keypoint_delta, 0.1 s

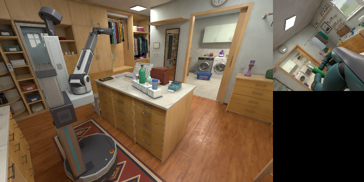R -310 -179 1687, 48 1 88, 88 0 -48, 0, tips 18 37 104, 19 61 104, 7 32 70, -8 29 64, -17 30 56. Base. Camera 1475, -1 39 92, 100 3 0

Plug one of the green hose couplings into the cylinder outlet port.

R500500500499500501499500501t501513491i502489493m500500499r500500499l501500501 B502520497
